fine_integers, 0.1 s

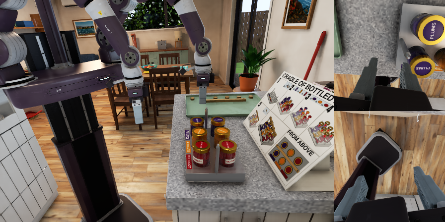R 286 114 173, -1 -1 -100, 81 -59 0, 80. L 402 386 176, 1 0 -100, 54 -84 1, 40. Base. Camera 812 -250 480, -64 64 -43, 72 69 -6
28571,11432,17327,28001,14210,-172,7976,40168,38579,17611,30086,8868,163,4007,0,0,0

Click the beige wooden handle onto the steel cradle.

28560,11405,17331,27992,14207,-164,7976,38281,43758,17575,30107,9203,85,4007,-2,-10,-2
